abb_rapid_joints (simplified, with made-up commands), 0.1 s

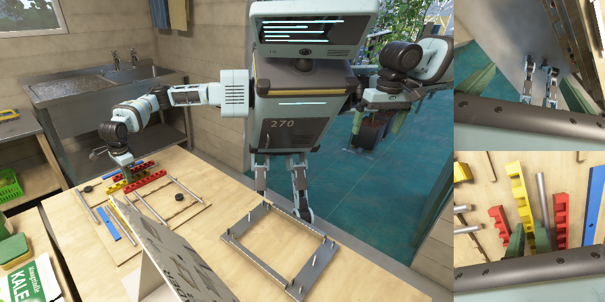R joints -45 66 71 98 83 -87 30, 256 -671 36, -1 0 -100, -70 -72 0, 17. L joints 148 46 -87 127 -59 97 -97, 352 175 275, 0 0 -100, 0 -100 0, 110. Torso joints 376. Base. Camera 1002 -268 597, -86 -1 -51, 0 100 -2
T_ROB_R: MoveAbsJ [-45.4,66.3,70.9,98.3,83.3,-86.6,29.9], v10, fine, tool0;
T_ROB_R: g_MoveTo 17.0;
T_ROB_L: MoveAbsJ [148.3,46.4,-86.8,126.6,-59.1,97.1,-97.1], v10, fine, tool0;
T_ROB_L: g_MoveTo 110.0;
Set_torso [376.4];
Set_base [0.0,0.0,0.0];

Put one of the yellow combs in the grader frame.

T_ROB_R: MoveAbsJ [-44.6,66.0,75.1,99.3,83.6,-91.4,30.1], v200, fine, tool0;
T_ROB_R: g_MoveTo 8.2;
Set_base [0.2,0.2,0.0];
